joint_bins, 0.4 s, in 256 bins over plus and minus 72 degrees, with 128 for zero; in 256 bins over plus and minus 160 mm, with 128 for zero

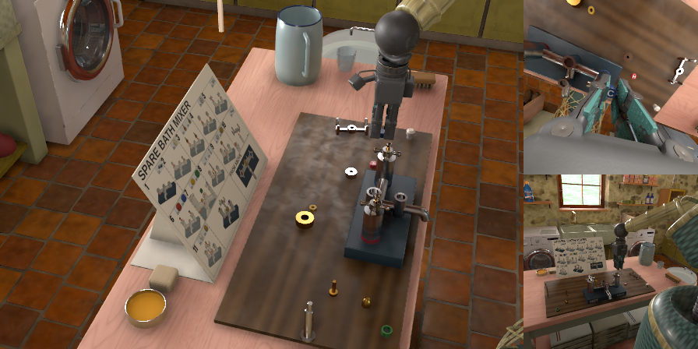R joints 158 27 28 116 -39 -61 46, 620 -174 1048, 1 0 -100, -8 -100 0, 14. Torso joints 517. Base. Camera 796 1008 1925, 6 -75 -65, -100 -7 0

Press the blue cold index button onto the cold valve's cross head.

131 121 124 132 134 135 150 0 127 128 128 128
